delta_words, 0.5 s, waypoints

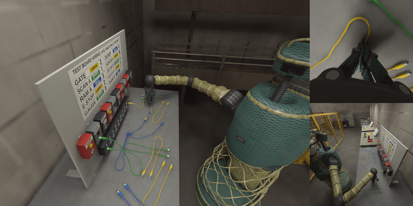R -25 807 1131, 0 100 0, 94 0 35, 4. Base. Camera 831, 1 58 81, 100 -2 0

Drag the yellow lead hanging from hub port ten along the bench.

R left 1 down 3 away 10 tipaway 0 close 3 B500500500
